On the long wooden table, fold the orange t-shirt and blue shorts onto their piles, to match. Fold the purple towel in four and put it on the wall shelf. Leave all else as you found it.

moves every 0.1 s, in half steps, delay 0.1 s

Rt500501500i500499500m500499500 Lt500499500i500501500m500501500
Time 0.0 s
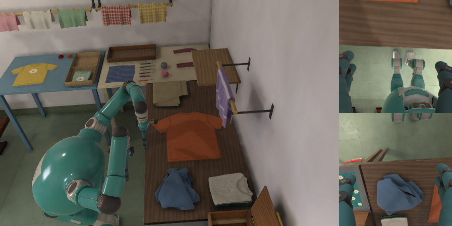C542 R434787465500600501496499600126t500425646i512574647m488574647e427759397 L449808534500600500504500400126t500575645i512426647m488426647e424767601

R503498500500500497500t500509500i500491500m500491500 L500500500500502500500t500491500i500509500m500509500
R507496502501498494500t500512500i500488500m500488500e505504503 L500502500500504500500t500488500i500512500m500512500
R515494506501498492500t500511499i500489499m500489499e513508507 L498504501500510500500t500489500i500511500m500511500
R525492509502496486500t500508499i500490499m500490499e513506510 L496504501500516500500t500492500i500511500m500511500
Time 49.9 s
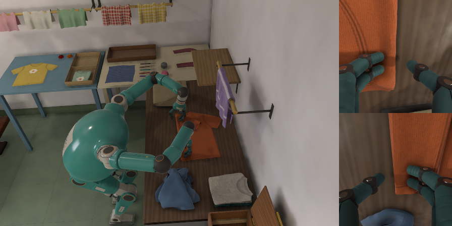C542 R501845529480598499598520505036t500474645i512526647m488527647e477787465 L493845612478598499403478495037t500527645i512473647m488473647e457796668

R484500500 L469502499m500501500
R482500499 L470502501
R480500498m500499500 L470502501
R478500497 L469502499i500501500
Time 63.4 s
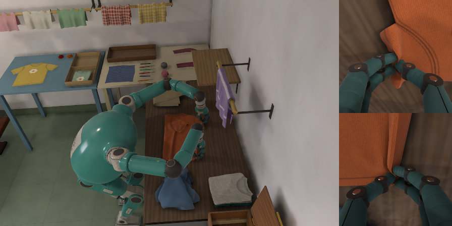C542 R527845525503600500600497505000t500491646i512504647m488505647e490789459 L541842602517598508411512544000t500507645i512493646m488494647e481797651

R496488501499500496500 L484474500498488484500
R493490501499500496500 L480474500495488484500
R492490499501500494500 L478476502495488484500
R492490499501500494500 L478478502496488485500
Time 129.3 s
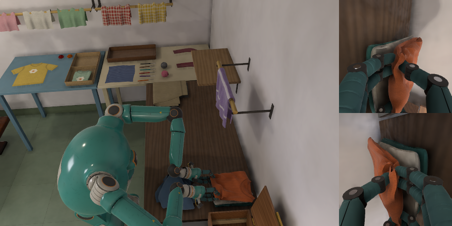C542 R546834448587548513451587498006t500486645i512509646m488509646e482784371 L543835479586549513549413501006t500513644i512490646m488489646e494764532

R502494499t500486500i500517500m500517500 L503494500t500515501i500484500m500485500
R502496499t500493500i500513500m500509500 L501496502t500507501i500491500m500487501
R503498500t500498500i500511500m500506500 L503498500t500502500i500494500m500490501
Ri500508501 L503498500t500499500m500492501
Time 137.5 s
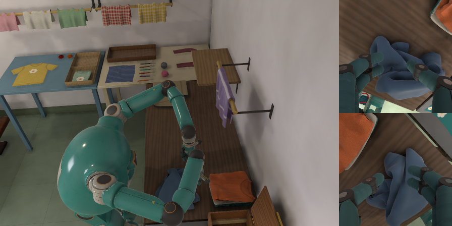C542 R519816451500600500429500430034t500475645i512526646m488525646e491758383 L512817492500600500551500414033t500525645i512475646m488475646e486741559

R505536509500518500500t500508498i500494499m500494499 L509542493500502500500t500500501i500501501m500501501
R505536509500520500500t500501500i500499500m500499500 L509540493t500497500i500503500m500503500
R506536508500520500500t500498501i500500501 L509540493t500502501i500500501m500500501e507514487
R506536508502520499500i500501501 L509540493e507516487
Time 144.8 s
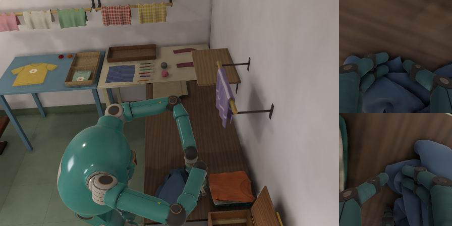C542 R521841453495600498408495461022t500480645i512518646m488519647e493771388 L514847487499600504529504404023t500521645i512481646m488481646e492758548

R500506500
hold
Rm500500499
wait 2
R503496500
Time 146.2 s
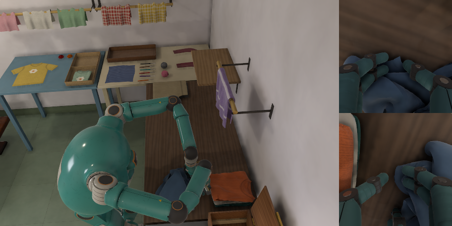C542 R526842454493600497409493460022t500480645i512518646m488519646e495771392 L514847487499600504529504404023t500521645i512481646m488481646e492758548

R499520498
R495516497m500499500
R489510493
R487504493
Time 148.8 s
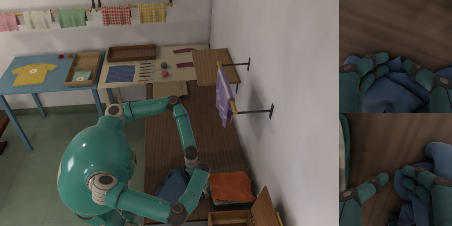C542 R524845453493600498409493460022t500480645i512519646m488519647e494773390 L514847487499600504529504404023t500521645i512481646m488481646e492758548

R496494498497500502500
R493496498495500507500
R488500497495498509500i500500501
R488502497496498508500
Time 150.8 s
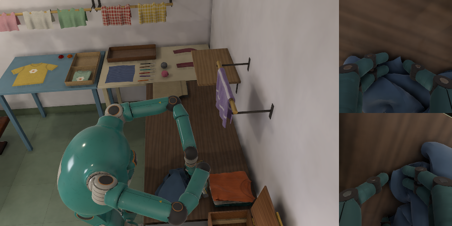C542 R521846452486599493410485460022t500480645i512519646m488519646e494774392 L514848487499600504529504404023t500521645i512481646m488482646e492759548

R500506500500500500500
hold
R500508500
hold
Rt500500501m500501501
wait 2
Rt500503501i500495500m500497501 Lt500498500i500502500m500501500
R496506498t500505500m500495500 L500506500t500492498i500506499m500506499
Rt500505500i500494500m500495500 L500506503t500485494i500512496m500512496
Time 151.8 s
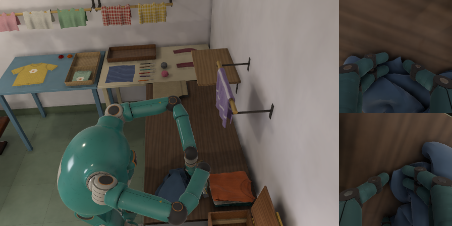C542 R521846452487599493410485460018t500482646i512517647m488518647e494774392 L514848487499600504529504404021t500520645i512482646m488482646e492759548

R496506498t500506500i500494500m500495500 Lt500481491i500515494m500516495
R496506498t500505500i500494500m500495500 L500504503t500485493i500513495m500514495
R496506498t500506499i500493499 L500504503m500510497
R496506498t500506499i500493499m500496500 L499504506t500494498i500505499
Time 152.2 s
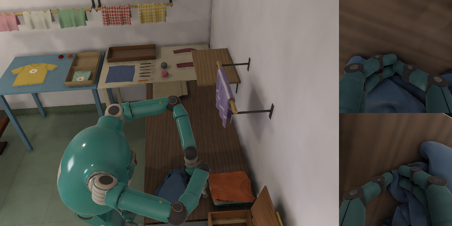C542 R520846452486599493410485460006t500488646i512511647m488512646e494774392 L514848488499600504529504404000t500504638i512496641m488493643e492759549

Rt500505500i500494500m500496501 L499504506t500493498m500509497
R497506500t500505500i500494499 L499506506i500504499m500509497
R497506500t500505500i500493499m500501500 Lt500492497i500505498m500509497
Rt500502499i500497499m500499500 Lt500491496i500506498m500509497
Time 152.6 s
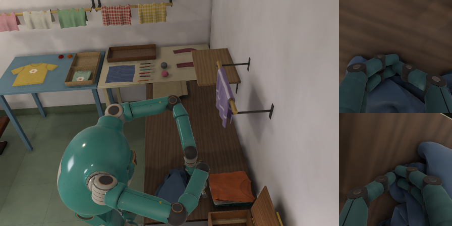C542 R519846452486599493410485460000t500492646i512507648m488510647e494774391 L513848488499600503529503404000t500504640i512497642m488495643e492759550

R499508498t500510495i500491496m500492497 L500508503m500509497
Rt500518491i500485493m500486495 Lt500490496i500506498
Rt500523487i500481490m500483492 L500506503m500510496
R500506500m500484493 Lt500490495i500507497
Ri500483491 Lt500490495
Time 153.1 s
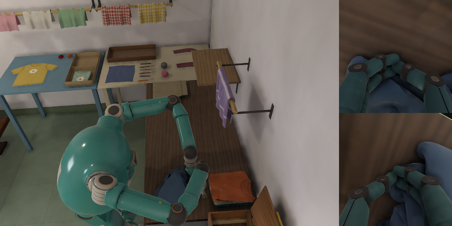C542 R519846451486599493410485460000t500495645i512503646m488508646e494774391 L513848488499600503529503404000t500503641i512497643m488495643e492759550

Rt500519489i500490495 Lm500510496
hold
L500506503t500489494i500508496
Lm500511496
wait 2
R502504499 L502502503t500490495
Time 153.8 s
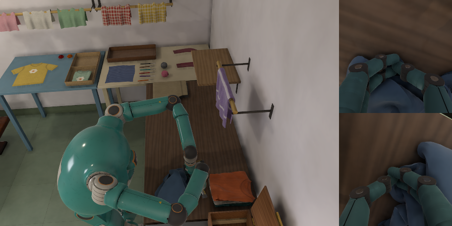C542 R519846452486599493410485460000t500496645i512496643m488508646e494774391 L513848489499600503529503404000t500502640i512499643m488497643e492759550

R503498500 L506496501i500508497
R507494502 L508492501
R510490503 L508488501m500508497
R510486503 L508486504t500491496i500509496
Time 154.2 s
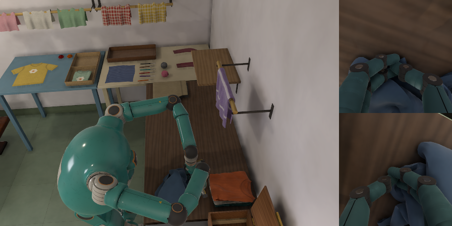C542 R520845452486599493410485460000t500496645i512496643m488508646e494774392 L514847489499600504529504404000t500500640i512498643m488500643e492758550

R508486501 L508486504m500509496
R507488502 L508488504t500490495i500510496
Lm500509495
Lt500490494i500510495m500510495
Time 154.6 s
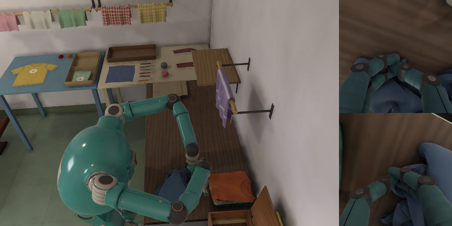C542 R522842452486599493410485460000t500496645i512496644m488508646e495773392 L516844490499600504529504404000t500499641i512499644m488500644e492757551

R500500500 L500500500t500489494i500510495
R500494500t500512492i500498497m500489495 L500500497t500490495
R500486500t500493499i500516502m500506499 L498502494t500496498i500505498m500504498
R500474500t500477501i500529503m500520501 L497502490t500502501i500500501m500499501
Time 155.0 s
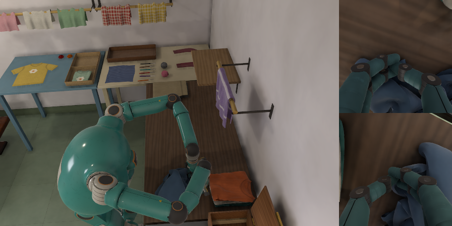C542 R522841452486599493410485460000t500496644i512498643m488508646e495772392 L516844489499600504529504404000t500500641i512499644m488500644e492757551

R500462500t500471502i500534504m500525501 L497504487t500507502i500496501m500496502
R500454497500504497500t500476501m500520501 L500504490i500497501m500496502
R498452494502508493500t500488500m500510500 L499504496i500497501
R497454490504510492500m500503500 L499504498t500505502
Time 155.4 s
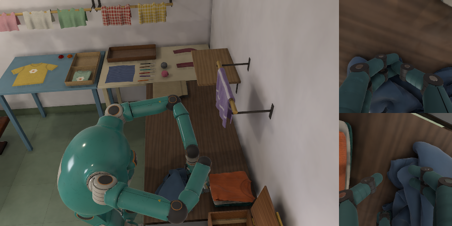C542 R521831452489599494408488462048t500467645i512531647m488533647e494767390 L516845487499600504529504404000t500502641i512497645m488499645e492757549

R496454485504512492500 L499506498t500505502m500496501
R495454481504512492500
R496456475504512492500 L500504500t500501500i500501500m500500499
R494458469502512493500e480470462 L500504500t500493496i500507496m500506497
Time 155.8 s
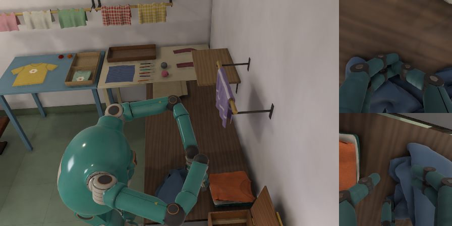C542 R521823448494600497405494469050t500466646i512533647m488533647e492763385 L516846487499600504529504404000t500503641i512497645m488498645e492758549

R493458468502512493500e478468462 L500504500t500487494i500512494m500510495
R493466472503510495500 L500504500t500488494m500510495
R495478481502506496500
R497492490
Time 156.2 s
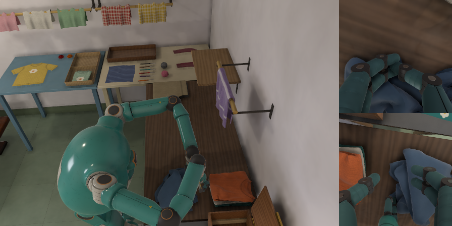C542 R519814442500600500403500477050t500466646i512533647m488533647e487757377 L516846487499600504529504404000t500500640i512499644m488500644e492758548

R502496496500502500500 Lt500489494m500510495
Li500511495
R500500500500500500500
Lt500489494i500511494
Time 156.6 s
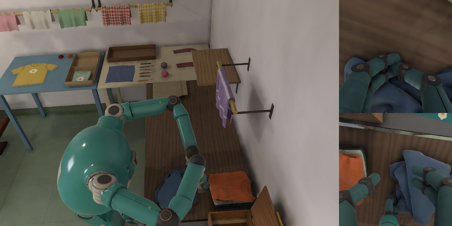C542 R519814441500600500402500478050t500466646i512533647m488533647e486757375 L516846487499600504529504404000t500500641i512499645m488500644e492758548

L500502500
L500504500
L498506501
L498506501
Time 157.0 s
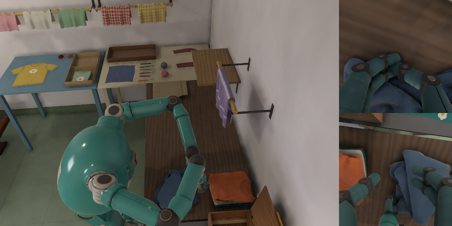C542 R519814441500600500402500478050t500466646i512533647m488533647e486757375 L516847487499600504529504404000t500499641i512499644m488500644e492759548

L500506500
hold
L500504500
L500506500
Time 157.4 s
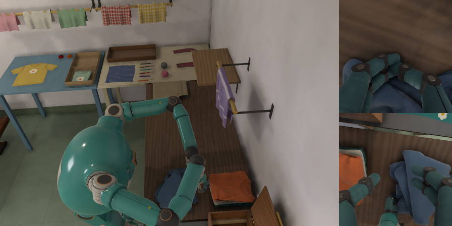C542 R519814441500600500402500478050t500466646i512533647m488533647e486757375 L516848487499600504529504404000t500499641i512499644m488500644e492759548

hold
Lm500510495
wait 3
L501504502
L505504503
L512504509
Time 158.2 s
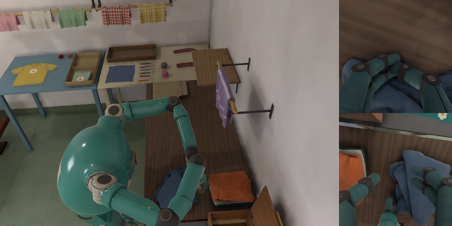C542 R519814441500600500402500478050t500466646i512533647m488533647e486757375 L516848487499600504529504404000t500499641i512499644m488501643e492760548

L517504512
L521504514
L522504516
L524504517
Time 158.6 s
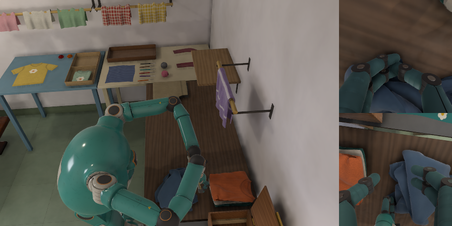C542 R519814441500600500402500478050t500466646i512533647m488533647e486757375 L519848489499600503529504404000t500499641i512499644m488501643e492760549

L524504517
L524504517
L524504517
L525504519
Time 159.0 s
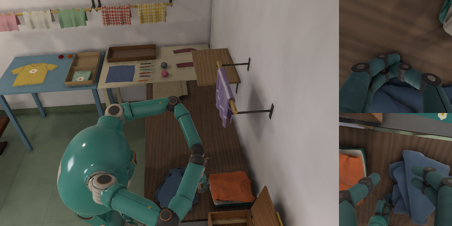C542 R519814441500600500402500478050t500466646i512533647m488533647e486757375 L524848492499600503529504404000t500499641i512499644m488501643e492761551

L524504517
L524504517
L525504516
L525504516
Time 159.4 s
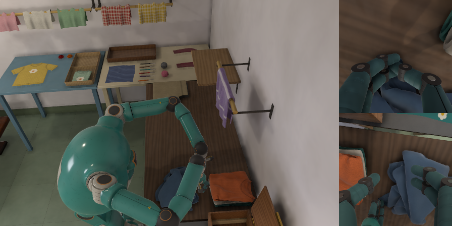C542 R519814441500600500402500478050t500466646i512533647m488533647e486757375 L528848495499600503529504404000t500499641i512499644m488501643e492762551

L522504516
L520504515
L518504514
L513504510
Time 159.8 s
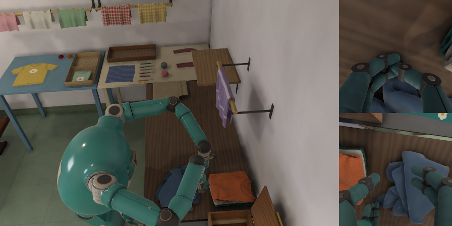C542 R519814441500600500402500478050t500466646i512533647m488533647e486757375 L533848499499600503529504404000t500499641i512499644m488501643e492763551

L508504507
hold
hold
hold
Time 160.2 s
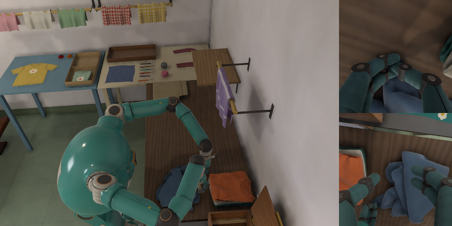C542 R519814441500600500402500478050t500466646i512533647m488533647e486757375 L534848499499600503529504404000t500499641i512499644m488501643e492763552

hold
L502506503
L504506505
L505506509
L507506512
L511506517
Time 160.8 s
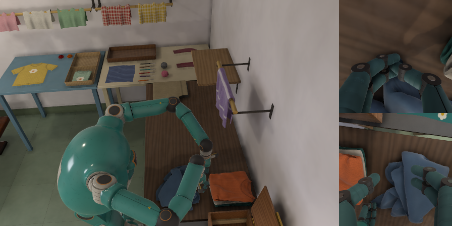C542 R519814441500600500402500478050t500466646i512533647m488533647e486757375 L535848500499600503529504404000t500499641i512499644m488502643e492763552

L512506521
L514506527
L516506530
L516506533
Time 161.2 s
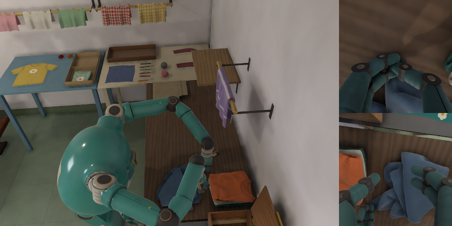C542 R519814441500600500402500478050t500466646i512533647m488533647e486757375 L538848505499600503529503404000t500499641i512499644m488502643e491764554

L516504536
L511504537500498500500
L506506536500496500500
L501506537500494500500
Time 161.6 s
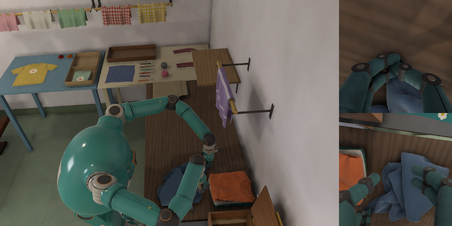C542 R519814441500600500402500478050t500466646i512533647m488533647e486757375 L540848512499600503530503405000t500499641i512499644m488502643e490764558

L500506538502492499500
L498506537503490500500
L500506538501488502500
L498506540500488500500
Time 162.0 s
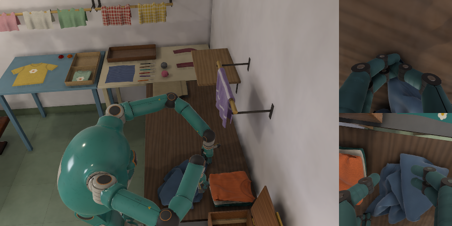C542 R519814441500600500402500478050t500466646i512533647m488533647e486757375 L540848519499600503537503407000t500500641i512499644m488502643e489763563

L498506540500488500500
L497506538503488500500
L500506538503488500500
L500506538500488500500
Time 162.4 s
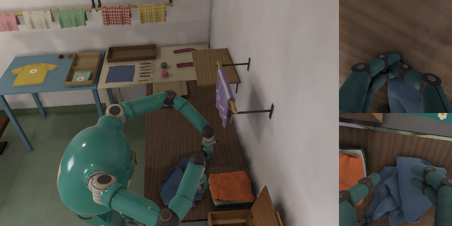C542 R519814441500600500402500478050t500466646i512533647m488533647e486757375 L539848527499600503545504411000t500500641i512499644m488502643e487763568

L498506540500488500500
L498506540501488502500
L498506540501488502500
L498506540500488500500
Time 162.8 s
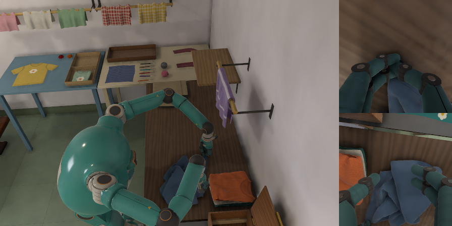C542 R519814441500600500402500478050t500466646i512533647m488533647e486757375 L539848533498600503552503415000t500500641i512499644m488502643e485762571

L496506541502488499500
L496506541503488500500
L499506541501488502500
L499506541500488500500
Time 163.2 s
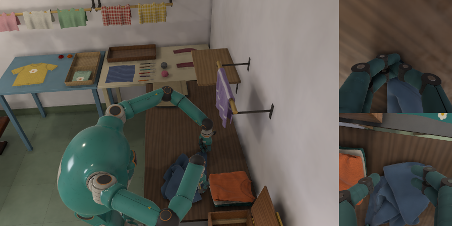C542 R519814441500600500402500478050t500466646i512533647m488533647e486757375 L539848542498600503560503420000t500500641i512499644m488502643e482762577

L498506542500490500500
L496506541503490500500
L496506541503488500500
L499506541501488502500
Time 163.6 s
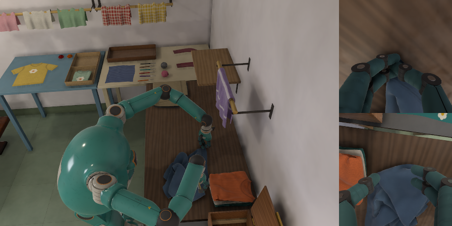C542 R519814441500600500402500478050t500466646i512533647m488533647e486757375 L538848549498600503566503425000t500500641i512499644m488502643e480762580

L498506540500490500500
L497506535500490500500
L499506531503492500500
L498506527503494500500
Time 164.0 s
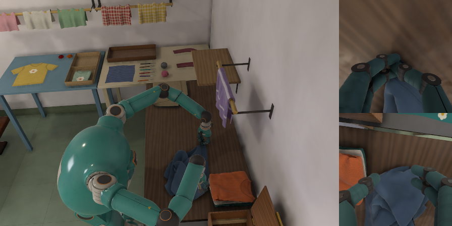C542 R519814441500600500402500478050t500466646i512533647m488533647e486757375 L538848556498600502572503430000t500499641i512499644m488502643e477762584

L497506522500494500500
L498506517500496500500
L499506511
L499506508501498502500
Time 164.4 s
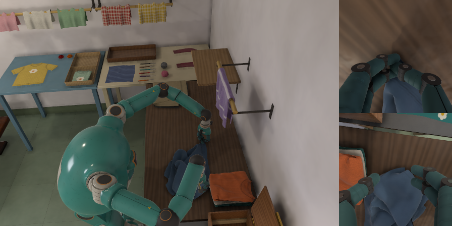C542 R519814441500600500402500478050t500466646i512533647m488533647e486757375 L538848559498600502574503432000t500499641i512499644m488502643e476762585

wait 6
L500504503t500492495i500508495m500505497
L500502503t500507501i500494500m500490502
L500496503t500523504i500479502m500476504
L498490501t500529505i500474502m500470504
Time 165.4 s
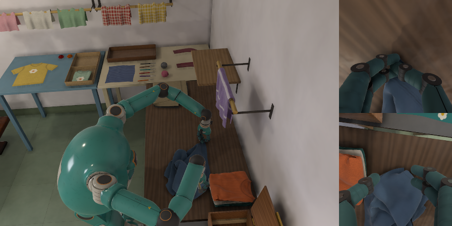C542 R519814441500600500402500478050t500466646i512533647m488533647e486757375 L538848560497600502574504433000t500501640i512496644m488500643e476762585

L500482500t500526505m500471504
L500480500t500517502i500485501m500477501
L500482500500492500500t500509500m500490500
L500486500500484500500i500495500m500497500
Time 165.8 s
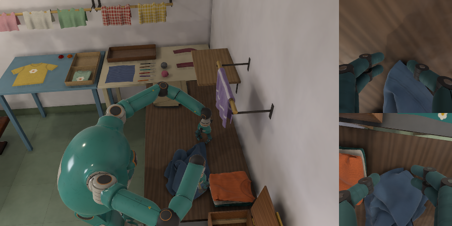C542 R519814441500600500402500478050t500466646i512533647m488533647e486757375 L538844560497600502575504433045t500531646i512471647m488467647e476760586

L500488497499480498500
L499490496500478497500
L496492495500476497500m500501500
L495492494499474498500
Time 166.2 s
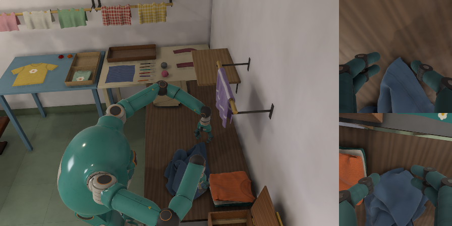C542 R519814441500600500402500478050t500466646i512533647m488533647e486757375 L538842560498600502583503444050t500534645i512467647m488466647e475759586

L497494492500474500500
L497494492500476500500
L497496492499476498500
L497496492499476498500
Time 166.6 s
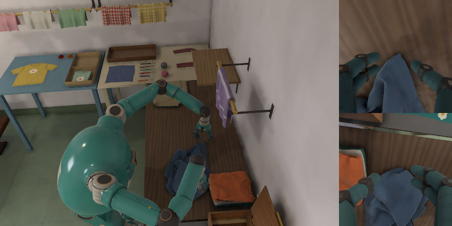C542 R519814441500600500402500478050t500466646i512533647m488533647e486757375 L537841558499600502592502461050t500534645i512467647m488467647e474758587

L497498492499476498500
L498498494499476498500
L499500496500474500500
L499500496500476500500
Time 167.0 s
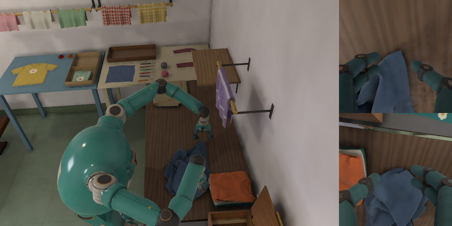C542 R519814441500600500402500478050t500466646i512533647m488533647e486757375 L536840556500600501598500481050t500534645i512467647m488467647e474757587

L498500494500476500500
L498500494500476500500
L498500494498476501500
L501500494498476501500
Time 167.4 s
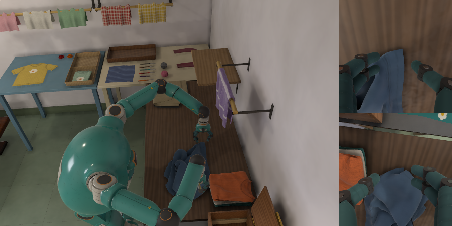C542 R519814441500600500402500478050t500466646i512533647m488533647e486757375 L536840555500600501600500499050t500534645i512467647m488467647e474757587

L501500494500476500500e503492495
L499502496500478500500
L499500498500484500500
L499500498500488500500
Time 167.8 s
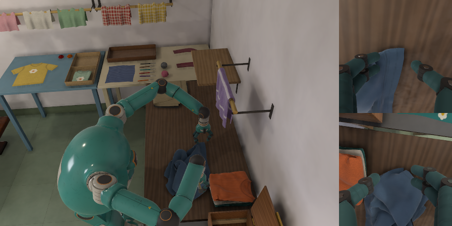C542 R519814441500600500402500478050t500466646i512533647m488533647e487757375 L536840554500600500599500516050t500534645i512467647m488467647e475756586

L499500498500490500500
hold
L502500499500498500500
hold
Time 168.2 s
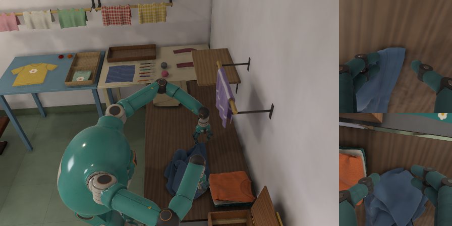C542 R519814441500600500402500478050t500466646i512533647m488533647e486757375 L536840554500600500598500522050t500534645i512467647m488467647e475756586

L500500500
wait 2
L500500500500502500500
L500500500501504502500
L500500500501506502500
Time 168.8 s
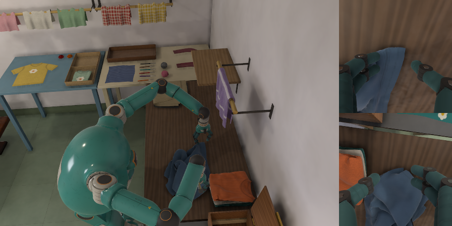C542 R519814441500600500402500478050t500466646i512533647m488533647e486757375 L536840554500600500598500521050t500534645i512467647m488467647e475756586

L500500500500510500500
L500500500499514498500
L500500500500518500500
L500500497500522500500
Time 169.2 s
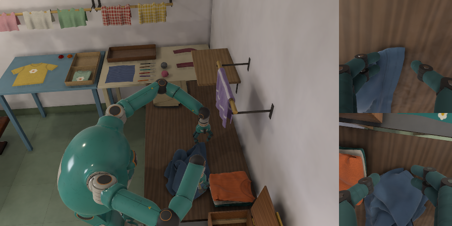C542 R519814441500600500402500478050t500466646i512533647m488533647e486757375 L536840554500600500599500512050t500534645i512467647m488467647e475756586

L500500497500526500500
L500500497500528500500
L499500498500530500500
L499502498500530500500
